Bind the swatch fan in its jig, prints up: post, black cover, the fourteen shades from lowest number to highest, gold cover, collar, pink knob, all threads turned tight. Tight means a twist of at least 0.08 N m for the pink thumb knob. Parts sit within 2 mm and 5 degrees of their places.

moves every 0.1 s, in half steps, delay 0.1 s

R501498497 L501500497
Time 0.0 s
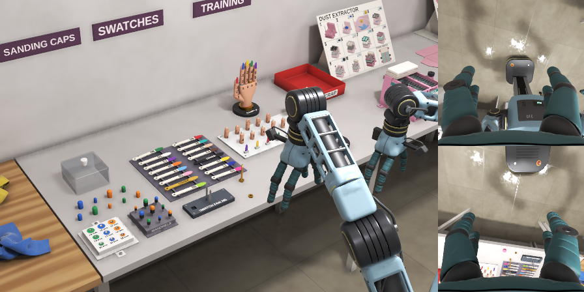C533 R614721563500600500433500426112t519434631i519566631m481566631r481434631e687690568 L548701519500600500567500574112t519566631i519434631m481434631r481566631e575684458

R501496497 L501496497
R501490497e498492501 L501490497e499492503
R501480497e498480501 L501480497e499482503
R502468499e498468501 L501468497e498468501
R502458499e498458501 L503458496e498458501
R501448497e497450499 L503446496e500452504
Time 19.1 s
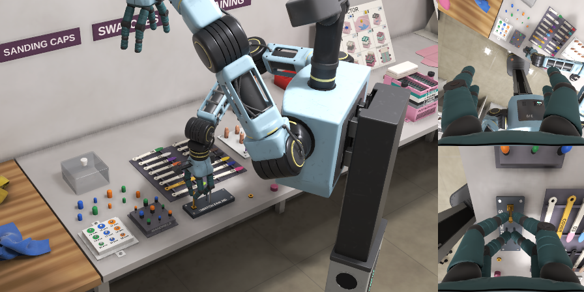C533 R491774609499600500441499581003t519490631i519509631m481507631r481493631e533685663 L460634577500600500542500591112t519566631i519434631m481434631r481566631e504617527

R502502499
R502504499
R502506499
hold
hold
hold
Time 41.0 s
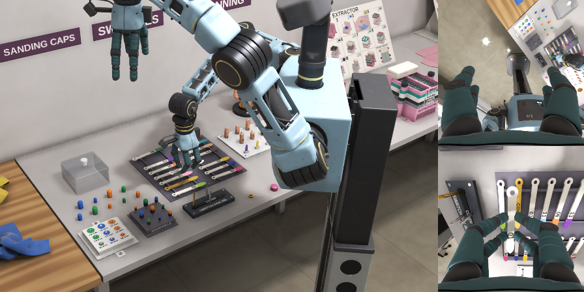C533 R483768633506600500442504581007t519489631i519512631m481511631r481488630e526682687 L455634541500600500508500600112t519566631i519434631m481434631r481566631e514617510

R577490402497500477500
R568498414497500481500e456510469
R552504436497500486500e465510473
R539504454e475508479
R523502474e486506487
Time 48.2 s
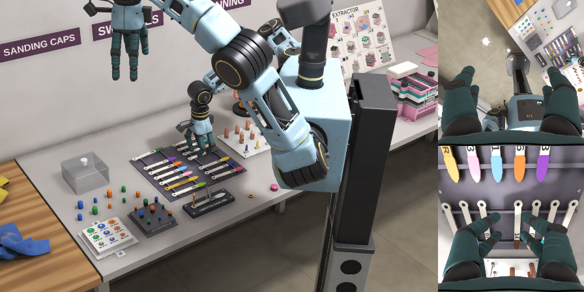C533 R490779677501600500442501581032t519476631i519524631m481524631r481476631e551682695 L455634541500600500508500600112t519566631i519434631m481434631r481566631e514617510

R493514563
R496506539
hold
hold
hold
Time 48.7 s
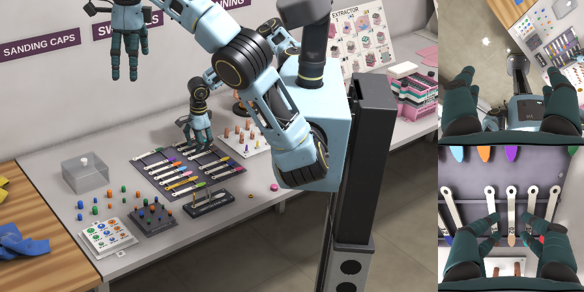C533 R489782688500600500442500581032t519476631i519524631m481524631r481476631e550681695 L455634541500600500508500600112t519566631i519434631m481434631r481566631e514617509

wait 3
R501498497
hold
hold
R503506496t500505500i500494500m500495500r500506500
R504514498
R504520498t500505500i500494500m500495500r500506500
R502520499t500505500i500494500m500495500r500506500
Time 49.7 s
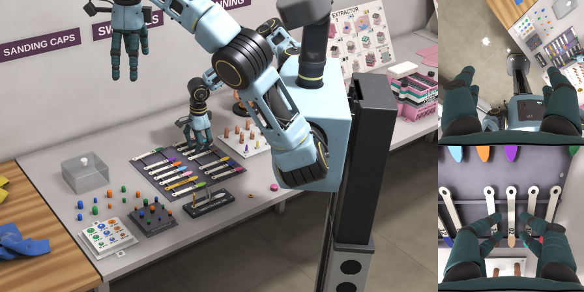C533 R489783688500600500442500581025t519479631i519520631m481521631r481479631e549681695 L455634541500600500508500600112t519566631i519434631m481434631r481566631e514617509

R502514499t500505500i500494500m500495500r500506500
Rt500505500i500494500m500495500r500506500
R502502499t500505500i500494500m500495500r500506500
Rt500505500i500494500m500495500r500506500
Rt500499500i500499500m500498500r500501500
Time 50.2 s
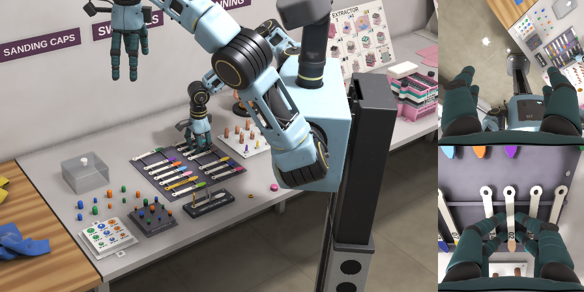C533 R489786688500600500442500581010t519486631i519513632m481514631r481487631e548682695 L455634541500600500508500600112t519566631i519434631m481434631r481566631e514617509

Rt500504498i500493497m500494498r500507497
R501498497t500508497i500487494m500488495r500513494
R501496497t500511495i500483491m500484492r500517491
R502482495r500516492
R503470489i500484492m500485493
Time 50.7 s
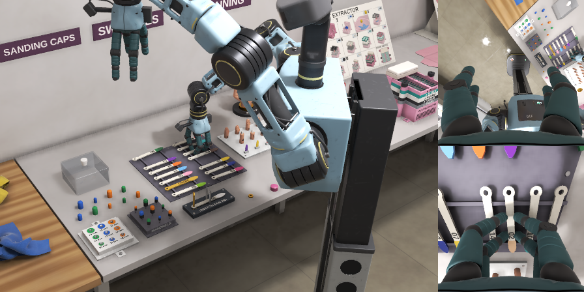C533 R489786688500600500442500581007t519487631i519511631m481513631r481489631e548682695 L455634541500600500508500600112t519566631i519434631m481434631r481566631e514617509

R508456468
R510452442
R515454408
R518460384
R518464368
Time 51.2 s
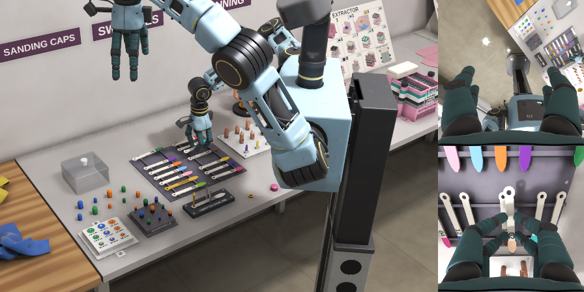C533 R490778680500600500442500581007t519488630i519511631m481512631r481489631e552681695 L455634541500600500508500600112t519566631i519434631m481434631r481566631e514617509

R522466362
R521466360498500496500
R522466359499500494500e435498489
R521466360498500488500e415496482
R521466360498500483500e399494472
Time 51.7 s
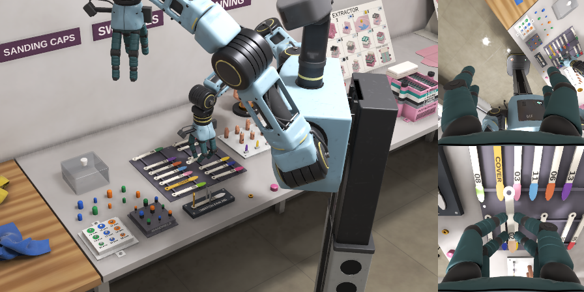C533 R493771653501600501442500581007t519488630i519511631m481512631r481489631e546681694 L455634541500600500508500600112t519566631i519434631m481434631r481566631e514617510

R519472361496500480500e387498458
R518480364495500478500
R517490373495500478500
R514498390495500482500
R510502417496500488500
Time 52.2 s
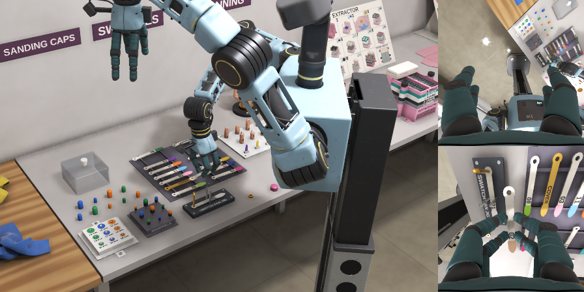C533 R497766625514599499442509581007t519488630i519511631m481512631r481489631e524681686 L455634541500600500508500600112t519566631i519434631m481434631r481566631e514617509

R510502442
R507502467498500496500
hold
hold
hold
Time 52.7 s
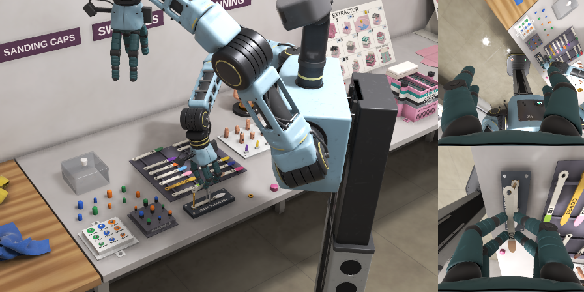C533 R498767613520598498443513581007t519488630i519511631m481512631r481489631e515683680 L455634541500600500508500600112t519566631i519434631m481434631r481566631e514617509

hold
hold
hold
R500500500
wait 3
R503502501500504500500
R504504503503508501500
